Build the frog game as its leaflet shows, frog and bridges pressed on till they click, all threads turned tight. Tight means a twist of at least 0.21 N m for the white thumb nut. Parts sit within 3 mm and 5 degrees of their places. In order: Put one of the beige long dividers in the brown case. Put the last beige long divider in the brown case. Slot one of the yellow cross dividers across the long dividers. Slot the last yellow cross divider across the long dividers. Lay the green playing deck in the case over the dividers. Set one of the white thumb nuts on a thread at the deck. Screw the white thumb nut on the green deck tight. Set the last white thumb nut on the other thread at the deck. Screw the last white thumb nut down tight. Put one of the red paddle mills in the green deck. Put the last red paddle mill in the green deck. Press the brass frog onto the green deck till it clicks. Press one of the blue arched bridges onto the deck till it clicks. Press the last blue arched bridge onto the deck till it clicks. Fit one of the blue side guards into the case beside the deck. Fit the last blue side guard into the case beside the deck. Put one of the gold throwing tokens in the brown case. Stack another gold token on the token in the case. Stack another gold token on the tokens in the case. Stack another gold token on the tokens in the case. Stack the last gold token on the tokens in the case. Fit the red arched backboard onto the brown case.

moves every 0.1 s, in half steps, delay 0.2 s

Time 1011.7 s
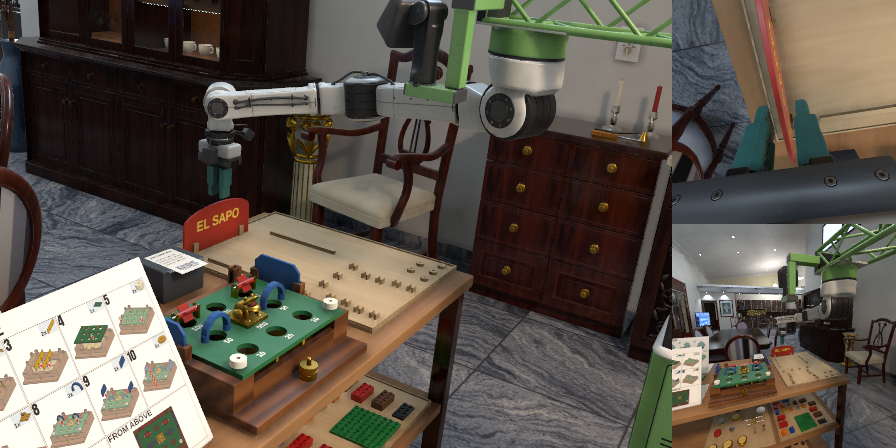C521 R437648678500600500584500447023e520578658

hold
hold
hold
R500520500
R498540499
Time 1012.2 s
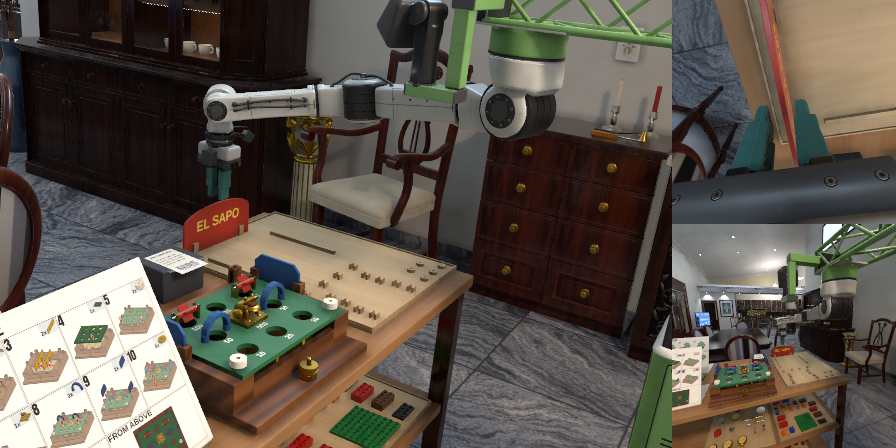C521 R437649678500600500585500447023e520578658

R499542497
R500530500
R500516500
hold
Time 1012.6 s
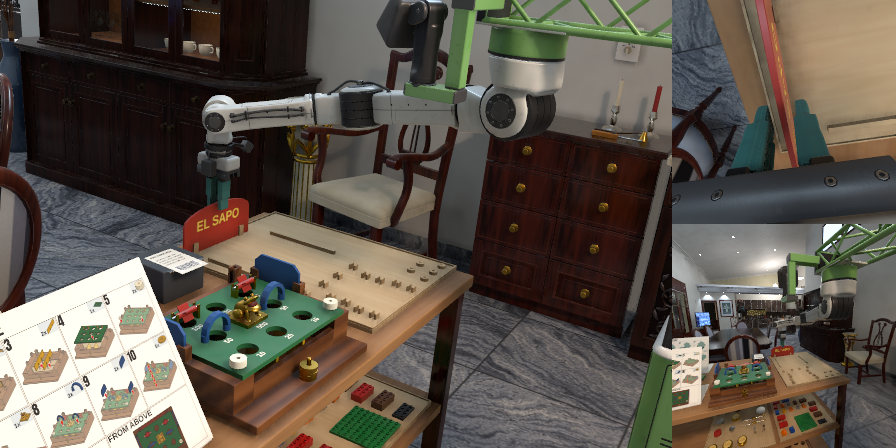C521 R437657678500600500585500447023e519583655

hold
R502498501500500500476
hold
hold
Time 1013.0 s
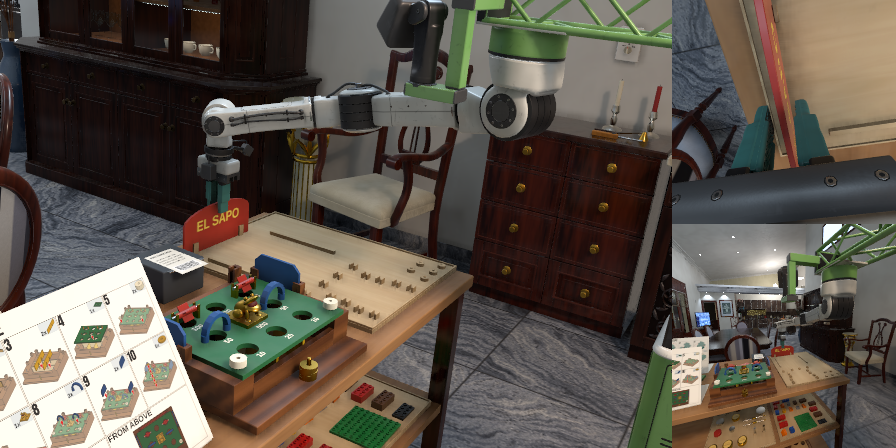C521 R437657678500600500585500447023e519583654

hold
hold
hold
hold
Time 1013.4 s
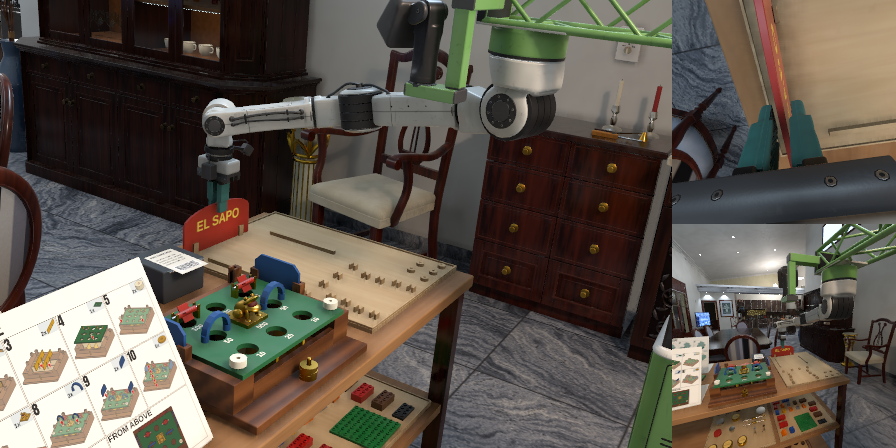C521 R437657678500600500585500447007e519583654

hold
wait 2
R500474500
R501446498e505466519
R501424494e509454524
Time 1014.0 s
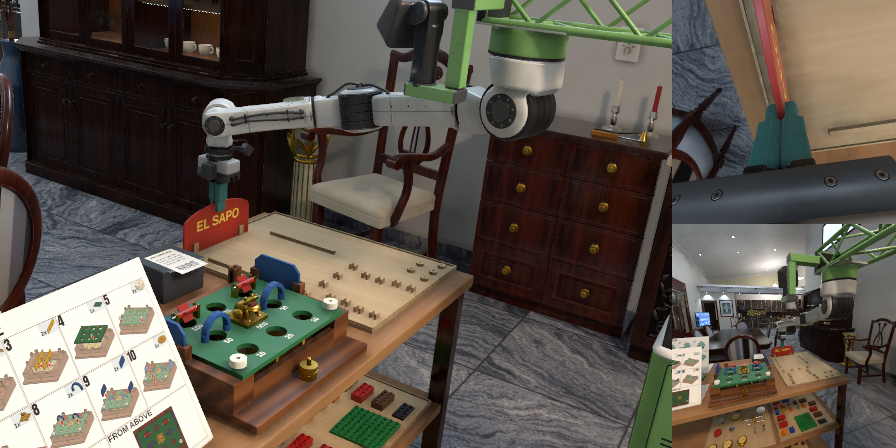C521 R437657678500600500585500447005e519582655

R502420485e511454525
R504428456
R506442430
R508458410
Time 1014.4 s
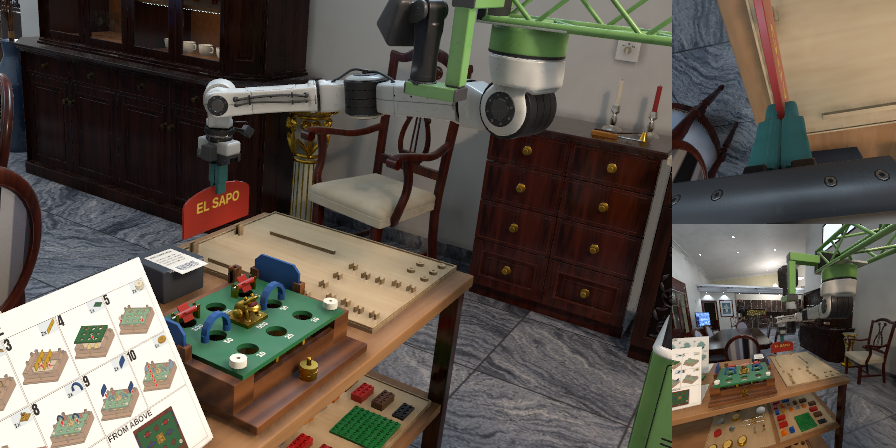C521 R437641675499600501585501447005e522573661

R508470401e503486506
R510482395e498488499
R508486394498500499500e493492492
R508488394e485492487
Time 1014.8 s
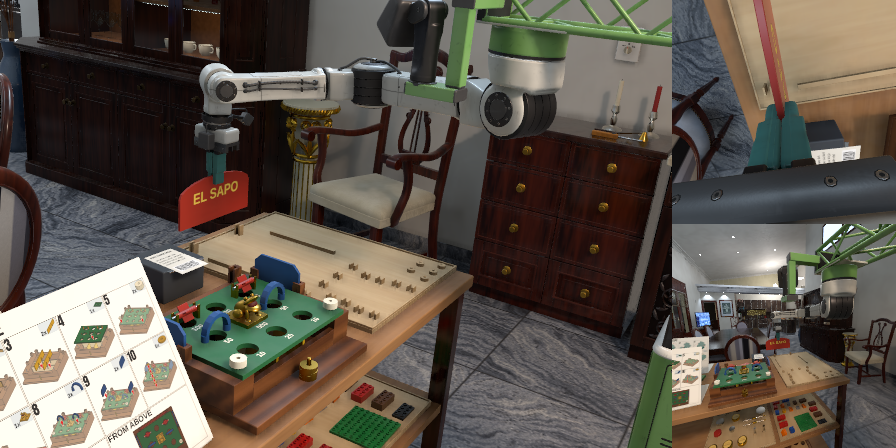C521 R438633656499600501585501447005e524570663

R510492395e483496481
R510492395e482498478
R508488394e476494473
R510496395e474496469
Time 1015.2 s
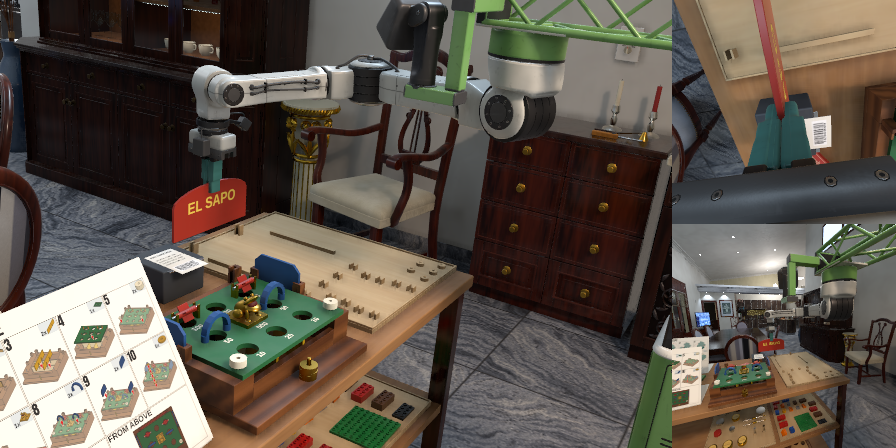C521 R439631633500600500585500447005e521568659

R509490397
R509490397
R510492395
R510492395
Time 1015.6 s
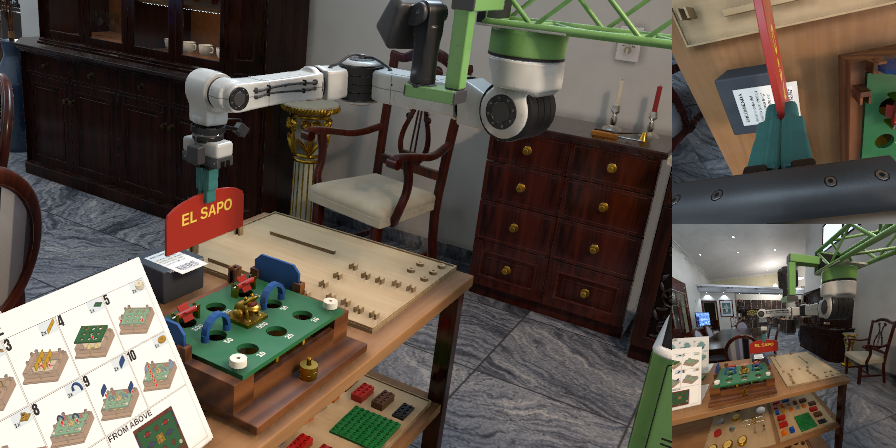C521 R441629610500600500585500447005e514568652

R510490395e470492448
R510490395e470490444
R509492397e470494439
R507496403e471496437
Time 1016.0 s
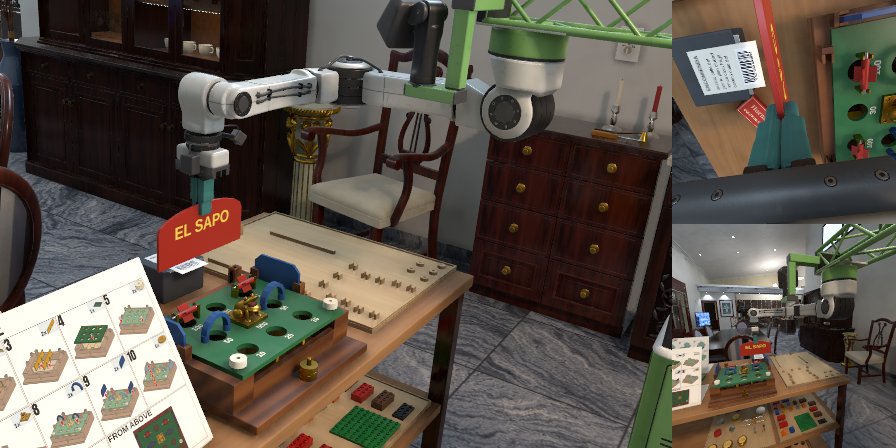C521 R442628587500600500585500447005e507567640

R506500413
R506508437
R505516459
R501514482
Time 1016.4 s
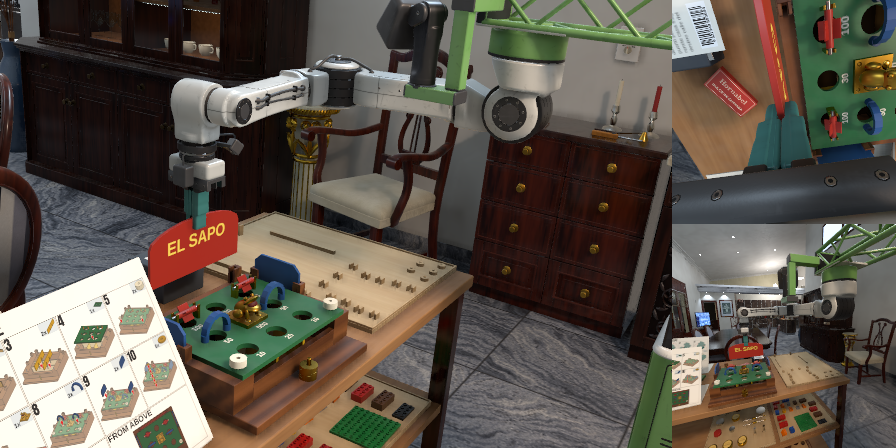C521 R443628567500600500585500447005e502567629

hold
hold
hold
R502502501
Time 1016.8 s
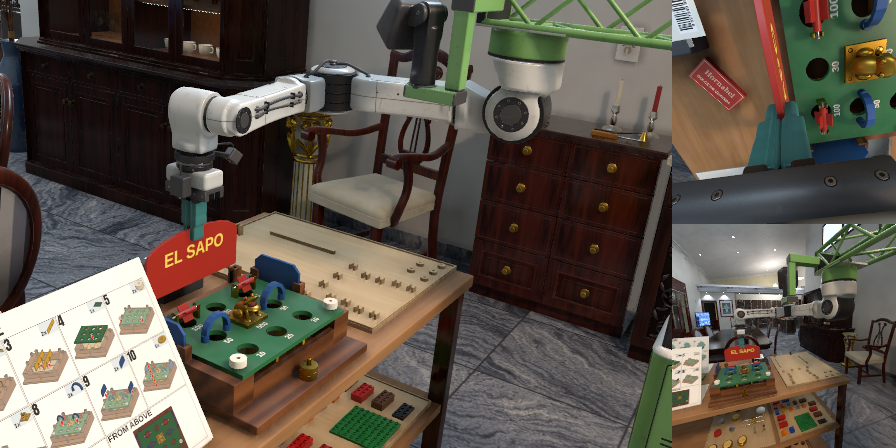C521 R443630563500600500585500447005e502568627

R502506501
R499508502
R499508502
R502510501
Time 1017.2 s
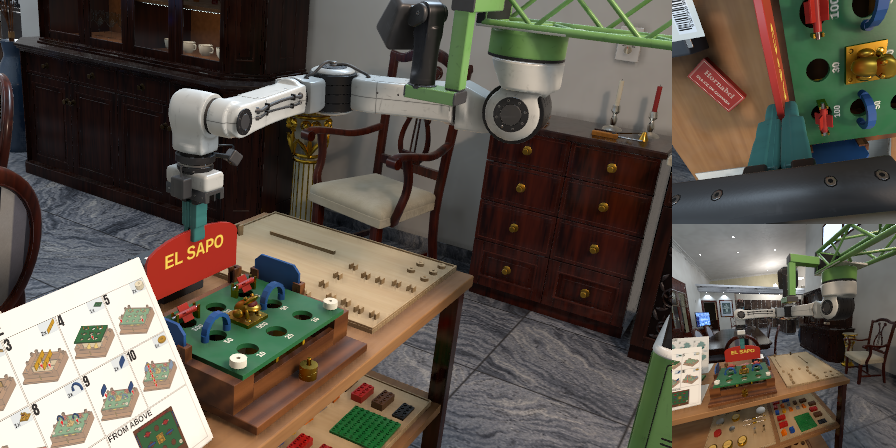C521 R443631564500600500585500447005e502569627

R502510501
R500510500
R500508500
R500508500
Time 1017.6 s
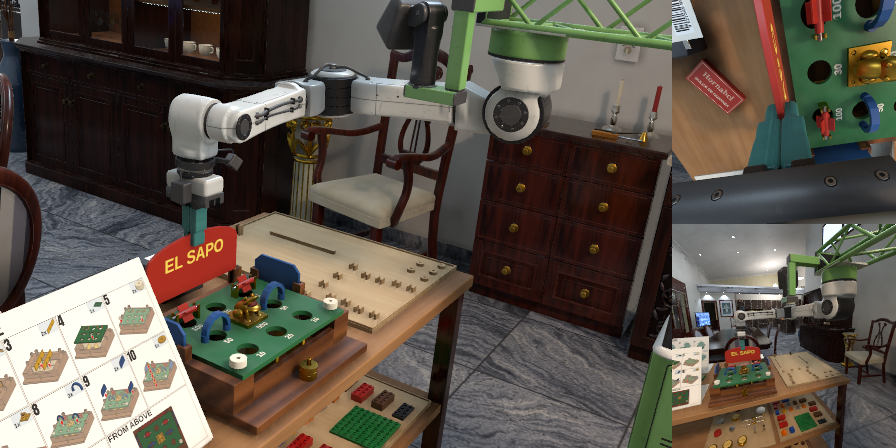C521 R443634564500600500585500447005e502571627

R500508500
R500510500
R500510500
R500510500
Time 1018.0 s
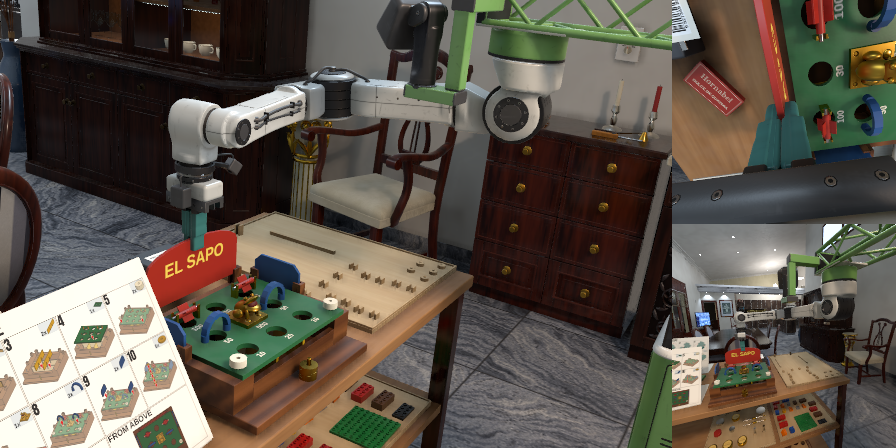C521 R443636564500600500585500447005e502572627

R500508500
R500508500
R500510500
R500510500
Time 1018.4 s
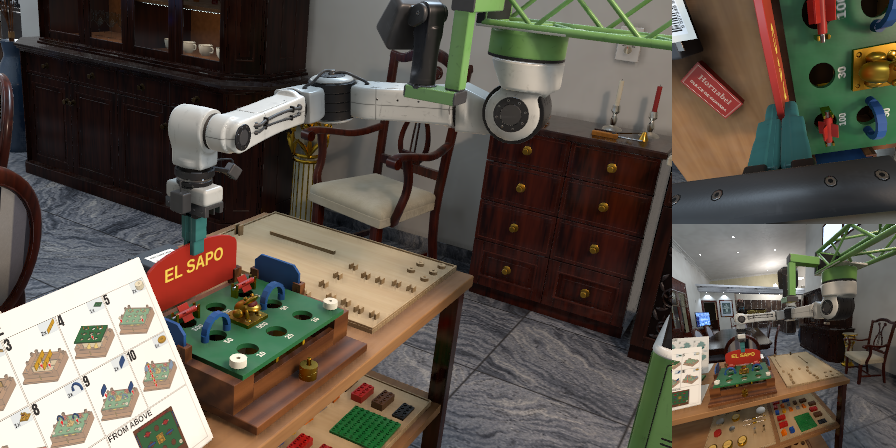C521 R443638564500600500585500447005e502573627

R500510500
R500508500
R502510501
Re500498500
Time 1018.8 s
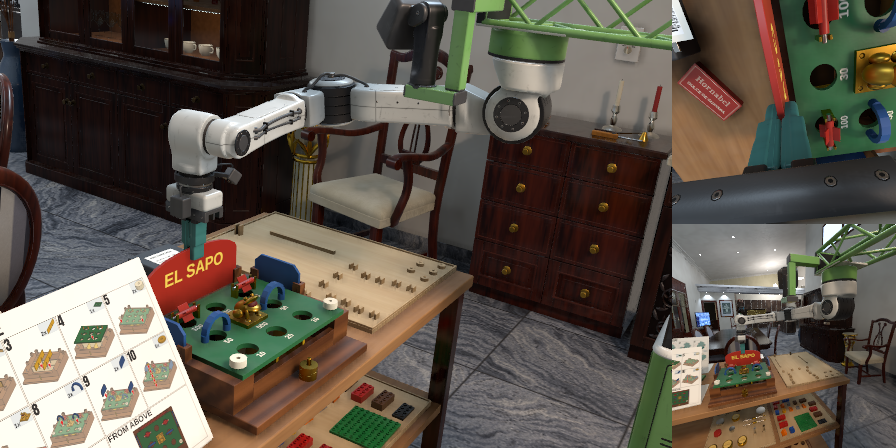C521 R443640564500600500585500447005e502575626

R500502500
R500502500
hold
hold
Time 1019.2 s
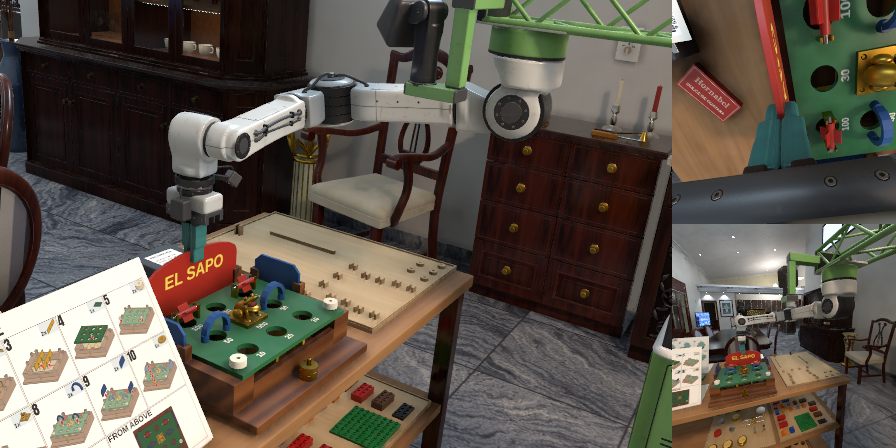C521 R443641564500600500585500447005e502575626

R500500500
R500500500500500500515
hold
hold
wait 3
